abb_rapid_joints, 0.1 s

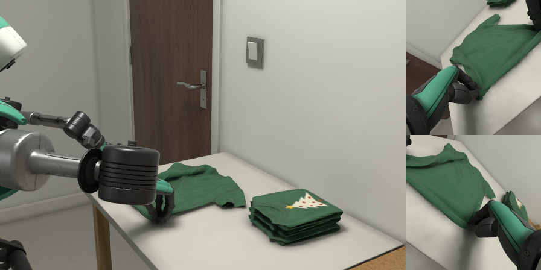R joints 105 56 -112 132 36 -66 83, 464 -118 16, 7 -2 -100, 99 15 7, 0, tips 15 42 125, 21 52 126, 3 49 125, -13 47 122, -28 49 109. L joints 62 59 -67 133 35 -73 60, 461 122 22, 5 -2 -100, -98 22 -5, 0, tips 16 -39 125, 22 -53 126, 6 -48 126, -12 -47 121, -28 -49 109. Torso joints 184. Base. Camera -24 -1119 593, 51 81 -30, 85 -53 1
T_ROB_R: MoveAbsJ [105.0,55.8,-111.7,132.3,36.0,-66.0,83.2], vmax, fine, tool0;
T_ROB_R: g_MoveTo 0.0;
T_ROB_R: Set_thumb [15.0,42.2,124.6];
T_ROB_R: Set_index [21.4,52.4,126.3];
T_ROB_R: Set_middle [3.5,48.9,125.1];
T_ROB_R: Set_ring [-12.9,47.1,121.7];
T_ROB_R: Set_little [-27.7,48.9,109.4];
T_ROB_L: MoveAbsJ [62.4,59.2,-66.5,132.7,34.9,-72.7,60.1], vmax, fine, tool0;
T_ROB_L: g_MoveTo 0.0;
T_ROB_L: Set_thumb [16.4,-38.8,124.9];
T_ROB_L: Set_index [21.8,-52.6,126.4];
T_ROB_L: Set_middle [5.7,-48.4,125.6];
T_ROB_L: Set_ring [-12.3,-47.2,121.5];
T_ROB_L: Set_little [-28.0,-48.7,109.2];
Set_torso [183.6];
Set_base [0.0,0.0,0.0];

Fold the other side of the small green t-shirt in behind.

T_ROB_R: MoveAbsJ [104.9,55.6,-111.8,132.0,36.0,-65.9,83.1], vmax, fine, tool0;
T_ROB_R: g_MoveTo 0.1;
T_ROB_R: Set_thumb [19.0,71.2,109.6];
T_ROB_R: Set_index [18.9,34.4,118.3];
T_ROB_R: Set_middle [4.6,44.0,121.7];
T_ROB_R: Set_ring [-12.9,50.1,122.2];
T_ROB_R: Set_little [-28.1,51.8,109.9];
T_ROB_L: MoveAbsJ [62.3,59.1,-66.7,132.5,34.7,-72.6,60.0], vmax, fine, tool0;
T_ROB_L: Set_thumb [19.3,-69.6,109.5];
T_ROB_L: Set_index [19.3,-33.6,117.4];
T_ROB_L: Set_middle [4.8,-42.4,121.1];
T_ROB_L: Set_ring [-12.8,-50.2,122.0];
T_ROB_L: Set_little [-28.9,-51.6,109.8];
Set_base [0.2,0.3,0.0];
